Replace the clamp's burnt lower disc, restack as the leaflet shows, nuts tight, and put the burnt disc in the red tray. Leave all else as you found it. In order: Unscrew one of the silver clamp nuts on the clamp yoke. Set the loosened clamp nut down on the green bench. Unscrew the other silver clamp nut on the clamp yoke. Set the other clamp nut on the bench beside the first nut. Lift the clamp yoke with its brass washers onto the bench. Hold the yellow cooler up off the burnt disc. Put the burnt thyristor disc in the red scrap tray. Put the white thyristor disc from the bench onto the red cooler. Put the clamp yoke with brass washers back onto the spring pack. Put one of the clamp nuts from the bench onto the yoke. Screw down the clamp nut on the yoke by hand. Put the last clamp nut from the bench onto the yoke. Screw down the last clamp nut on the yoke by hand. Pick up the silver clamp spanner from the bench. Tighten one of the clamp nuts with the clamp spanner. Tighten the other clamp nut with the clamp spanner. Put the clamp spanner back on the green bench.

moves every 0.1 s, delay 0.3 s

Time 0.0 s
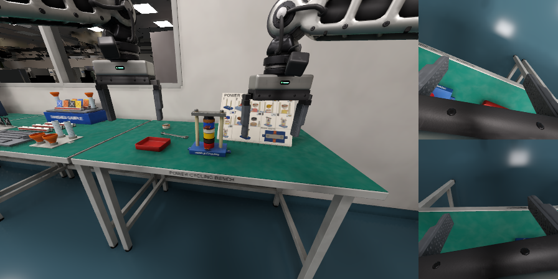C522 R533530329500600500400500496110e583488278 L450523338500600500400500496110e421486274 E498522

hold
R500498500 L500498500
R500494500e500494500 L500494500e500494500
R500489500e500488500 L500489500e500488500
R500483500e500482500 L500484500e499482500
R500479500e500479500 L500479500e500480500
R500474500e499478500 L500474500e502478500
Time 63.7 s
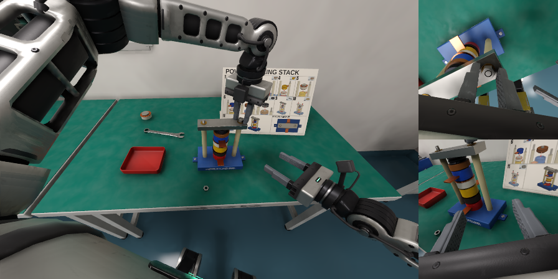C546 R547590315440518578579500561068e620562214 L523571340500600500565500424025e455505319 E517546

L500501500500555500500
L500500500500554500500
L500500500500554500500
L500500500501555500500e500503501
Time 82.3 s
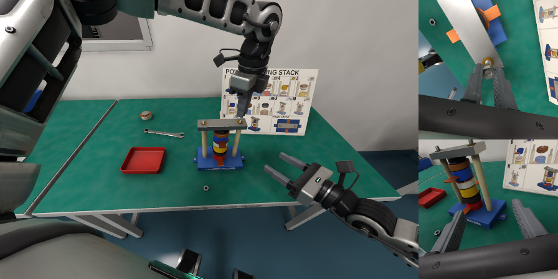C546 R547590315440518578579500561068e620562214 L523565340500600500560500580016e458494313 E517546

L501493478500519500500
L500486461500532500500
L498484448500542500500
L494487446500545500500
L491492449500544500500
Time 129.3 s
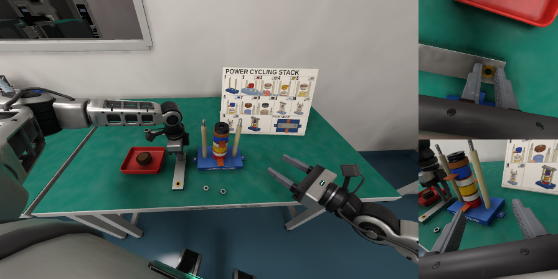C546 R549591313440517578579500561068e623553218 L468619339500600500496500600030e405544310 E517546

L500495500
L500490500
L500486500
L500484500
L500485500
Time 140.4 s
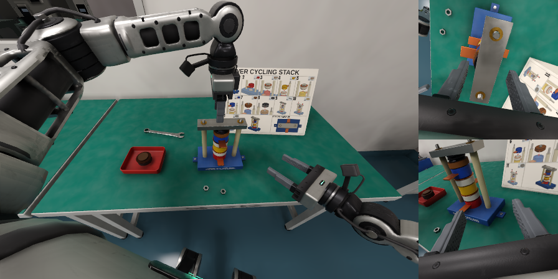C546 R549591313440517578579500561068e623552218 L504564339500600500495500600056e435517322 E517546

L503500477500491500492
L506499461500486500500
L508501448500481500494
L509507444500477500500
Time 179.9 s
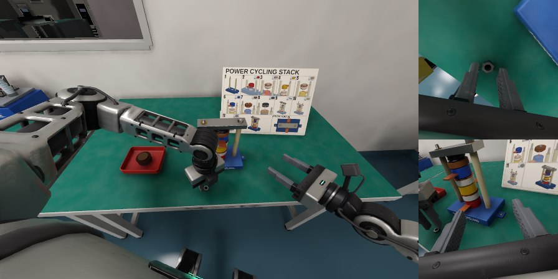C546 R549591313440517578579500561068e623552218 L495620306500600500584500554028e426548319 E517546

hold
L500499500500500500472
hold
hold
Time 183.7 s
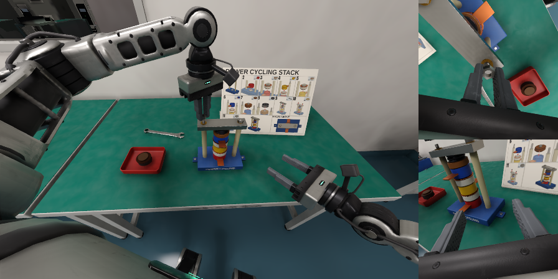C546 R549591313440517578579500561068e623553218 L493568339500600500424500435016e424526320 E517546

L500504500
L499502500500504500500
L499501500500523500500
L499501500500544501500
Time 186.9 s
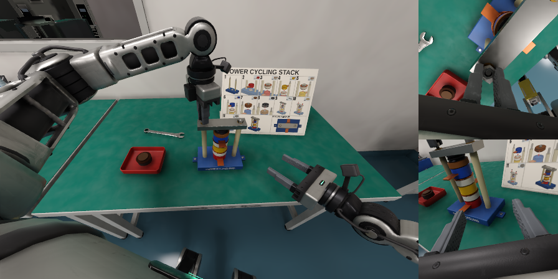C546 R549591313440517578579500561068e623552218 L493571339501600500547500412016e424530321 E517546

hold
hold
L500500500501487500500
L500500500501466499500e498496499
L500500500500451499500
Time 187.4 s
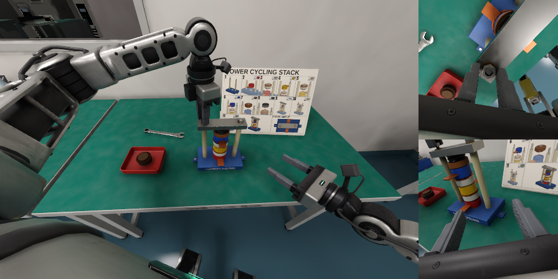C546 R549591313440517578579500561068e623552218 L493571339500600500547500412025e425530321 E517546

L500499500500446500500
L501500500500446500500
L501500500500446500500
L500500500500445500500e500498500
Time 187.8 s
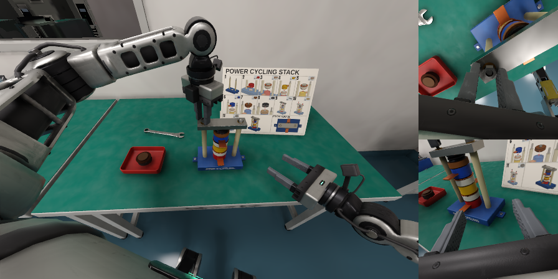C546 R549591313440517578579500561068e623552218 L493570339500600500585500447025e424529321 E517546

L500500500500445500500
L500500500500445499500
L500501500500446499500
L499500500500446500500e500498500
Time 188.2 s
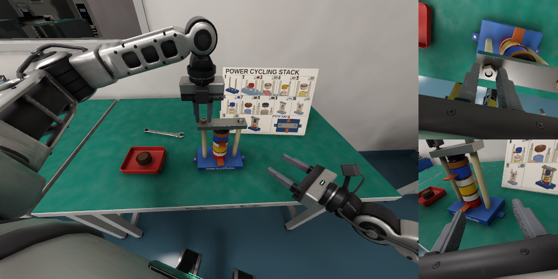C546 R549591313440517578579500561068e623552218 L493571339500600500597500524025e424529321 E517546

L500500500500445500500
L500500500500445500500
Re501500500 L500500500500445500500e500497500
L500499500500446500500
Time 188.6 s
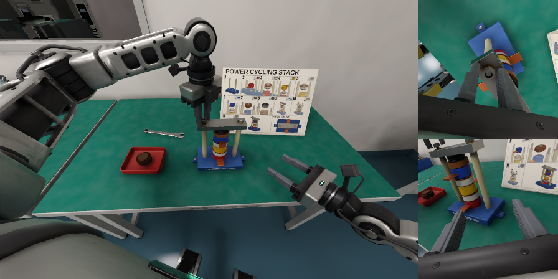C546 R549592313440517578579500561068e623553219 L493571339500600500550500587025e424530320 E517546

L500500500500446500500
L500500500500445500500
L500500500500445500500e501496500
L500500500500446499500
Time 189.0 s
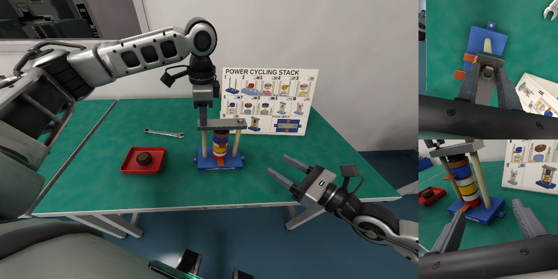C546 R549591313440517578579500561068e623552219 L493571339500600500472500596025e424529320 E517546

L500500500500446499500
L500500500500445500500
L500500500500445500500
L500500500500445500500e500498500
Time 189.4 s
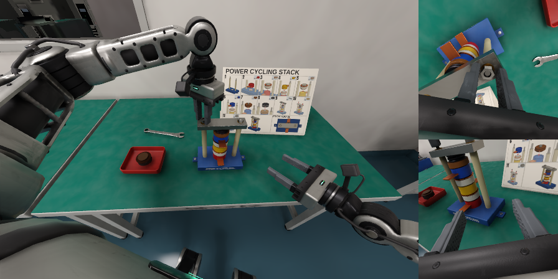C546 R549591313440517578579500561068e623552219 L493570339500600500412500547025e424528320 E517546

L500500500500445500500
L500500500500446500500
L500501500500446500500e500499500
L500500500500457500500
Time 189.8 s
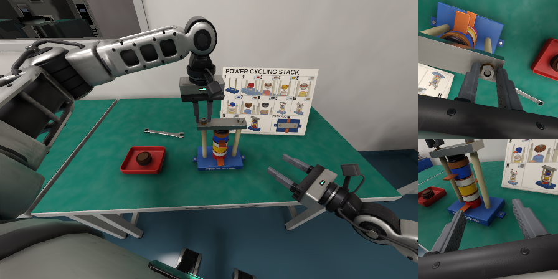C546 R549591313440517578579500561068e623552219 L493571339500600500405500468025e424528320 E517546

L500500500500478499500
L500500500
hold
L500500500500501500475
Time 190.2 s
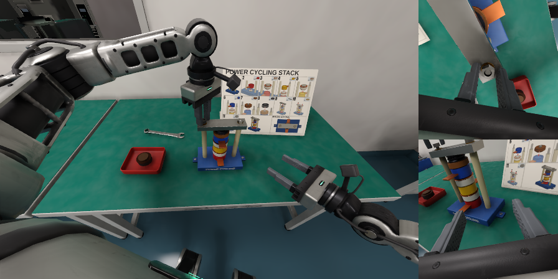C546 R549592313440517578579500561068e623552219 L493571339500600500446500416025e424528320 E517546

hold
hold
hold
L500500500500512501500
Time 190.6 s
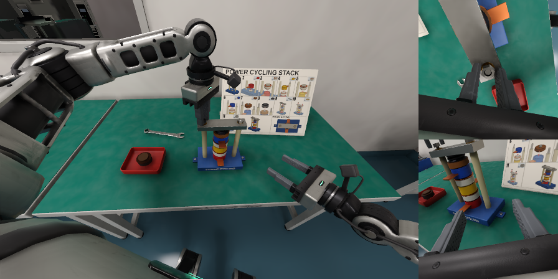C546 R549592313440517578579500561068e623552219 L493571339501600500447500415016e424528320 E517546

L500500500500533501500
L500500499500549500500e501498500
L500500499500554500500
L499500499500555500500
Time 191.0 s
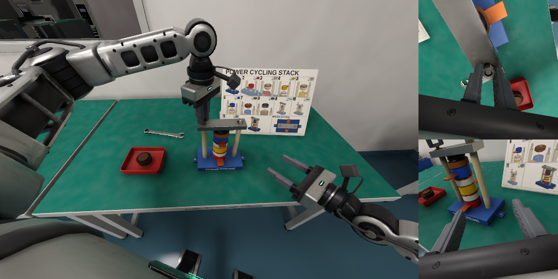C546 R549592313440517578579500561068e623552219 L493571339500600500430500429016e424528320 E517546

L499500499500555500500
L499500499500555501500
L499500499500554501500
L499500499500554501500e500499500
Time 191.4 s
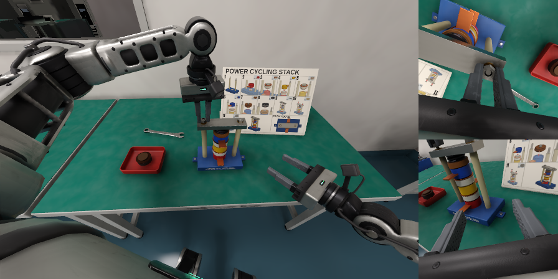C546 R549591313440517578579500561068e623552218 L493571339501600500400501501016e424528320 E517546

L498500499500555501500
L498500499500555501500
L498500499500554501500
L498500500500554501500e500500500
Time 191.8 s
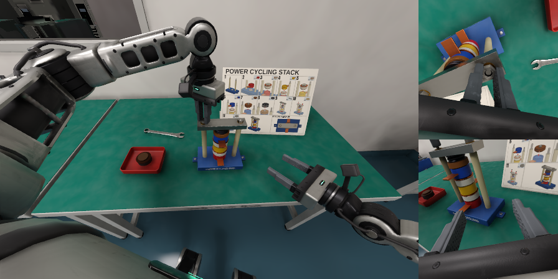C546 R549591313440517578579500561068e623552219 L493571339501600500431500573016e424529320 E517546

L498500500500555501500
L498500500500555501500
L498500500500554501500
L498499500500554501500e500499500
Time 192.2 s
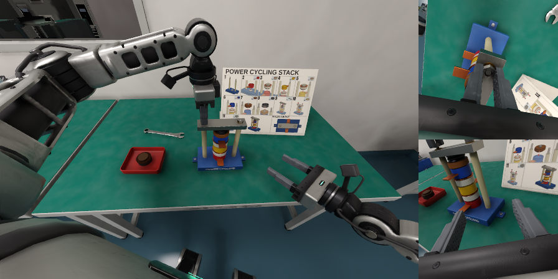C546 R549591313440517578579500561068e623552219 L493571339501600500505500600016e424530321 E517546

L498499501501555501500
L498499501501555501500
L498499501500554500500
L498499501500554500500e499497499
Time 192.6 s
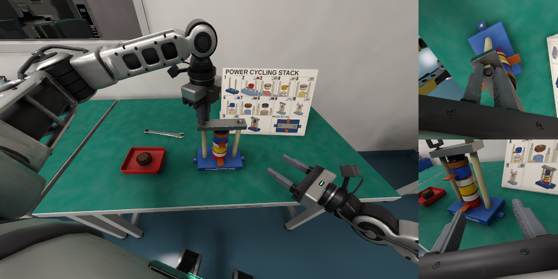C546 R549592313440517578579500561068e623552219 L493572339500600500575500566016e424530321 E517546

L498499501501554500500
L499499501501554500500
L499499501501555500500
L499499501500555500500
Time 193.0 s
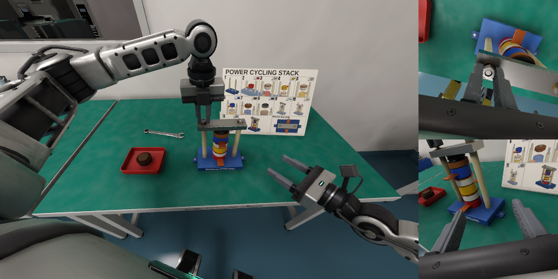C546 R549592313440517578579500561068e623552219 L493571339500600500600500491016e424530321 E517546

L499499501500554500500
L499499501501542500500e500498501
L500499501501521500500
hold
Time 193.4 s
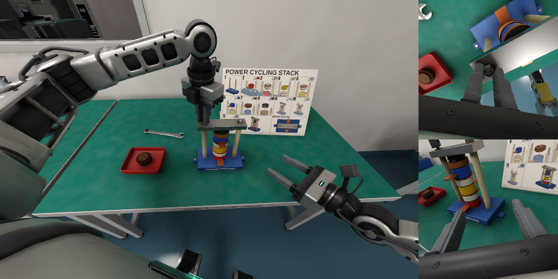C546 R549592313440517578579500561068e623552219 L493572339500600500563499422016e424531321 E517546

hold
L500499501500500500510
L500499501500500500509
L500500500500496500500
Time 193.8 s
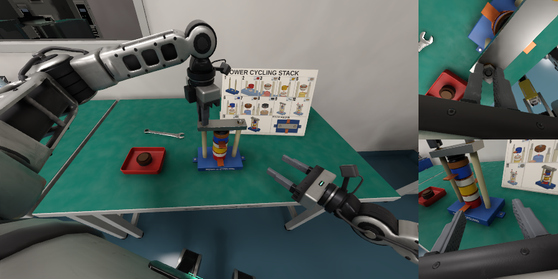C546 R549592313440517578579500561068e623552219 L493572339500600500547500412016e424531321 E517546

L500500499500478500500
L500500499500458500500
Re501500500 L500501500500447500500e500498500
L500501500500445500500
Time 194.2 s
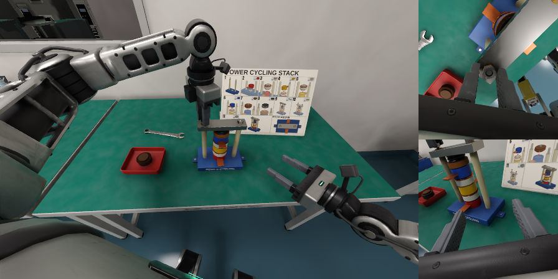C546 R549592313440517578579500561068e623552219 L493571339500600500558500419025e424531321 E517546

L500500500500445500500
L500499500500446500500
L500500500500446500500e500499500
L500500500500445500500
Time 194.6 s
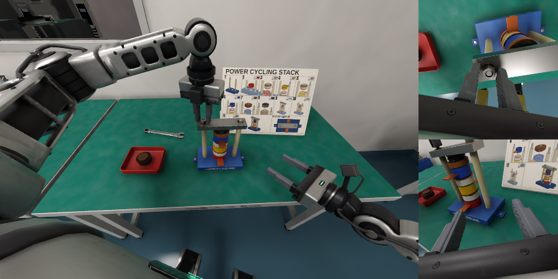C546 R549591313440517578579500561068e623552219 L493571339500600500599500484025e424530320 E517546

L500500500500445500500
L500500500500446500500e501497500
L500500500500446500500
L500500500500445500500
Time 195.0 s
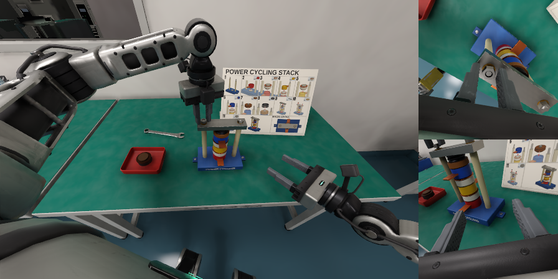C546 R549591313440517578579500561068e623552219 L493571339500600500580500560025e424530321 E517546

L500500500500445500500
L500500500500445500500e500498500
Re499503498 L500500500500446500500
L500500500500446500500
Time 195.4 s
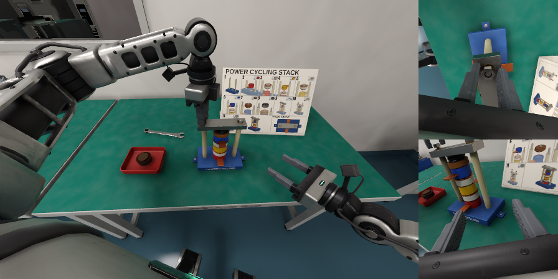C546 R549591313440517578579500561068e623552219 L493571339500600500512500599025e424529321 E517546

L500500500500445499500
L500500500500445499500e498496499
L500500500500446500500
L500499500500446500500
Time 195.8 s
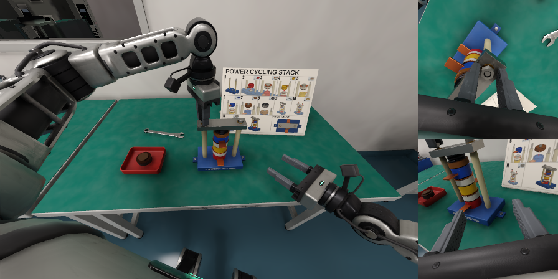C546 R549591313440517578579500561068e623553218 L493571339500600500437500577025e424529320 E517546

L500500500500445500500
L499501500500445500500
L500500500500445500500
L500500500500446500500e500496500
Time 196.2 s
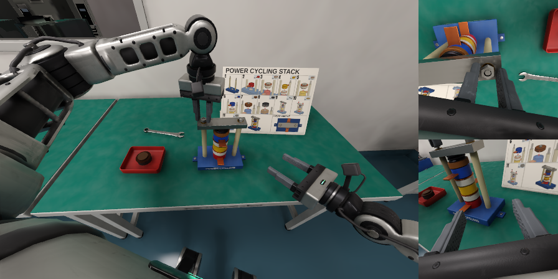C546 R549590313440517578579500561068e623552218 L493570339500600500400500508025e424527320 E517546

L500500500500446500500
L500500500500449499500
L500500500500467499500
L500500500
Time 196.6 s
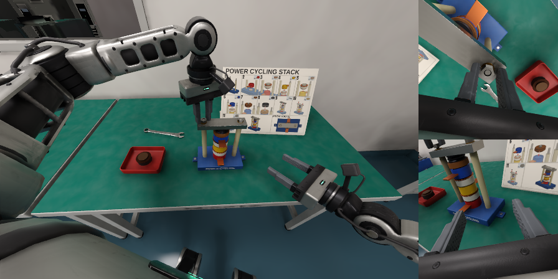C546 R549591313440517578579500561068e623552218 L493571339500600500425500434025e424527320 E517546

hold
L500500500500500500475
hold
hold
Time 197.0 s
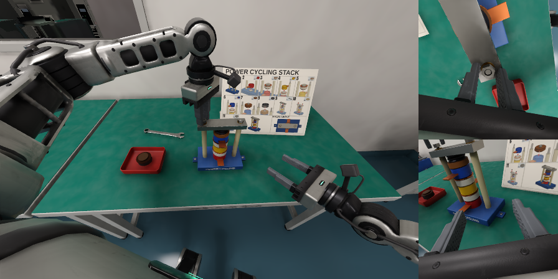C546 R549591313440517578579500561068e623553218 L493571339500600500447500415025e424528320 E517546

hold
L500500499500504500500
L500500499500523501500
L500500499500543501500
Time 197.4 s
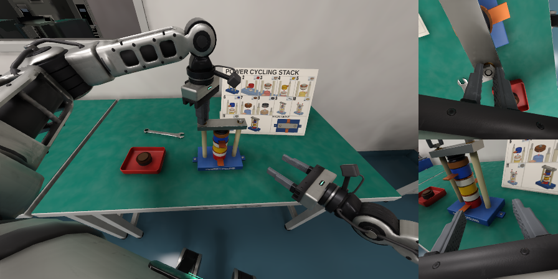C546 R549591313440517578579500561068e623552218 L493571339501600500448500415016e424528320 E517546

L500500499500553500500e500500500
L500500499500555500500
L499500499500555501500
L499500499500555501500
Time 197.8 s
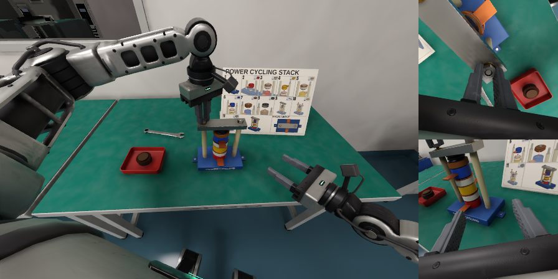C546 R549591313440517578579500561068e623552218 L493571339500600500412500452016e424528320 E517546

L499500499500555501500e500500500
L499500499500556501500
L498500499500556501500
L498500499500555501500
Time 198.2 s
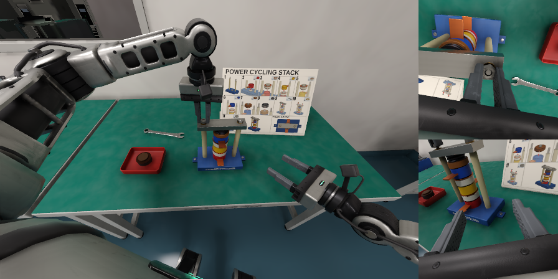C546 R549591313440517578579500561068e623553218 L493571339501600500404500529016e424529320 E517546

L498500499500555501500e501498500
L498500499500555501500
L497500499500555501500
L497500500500555501500
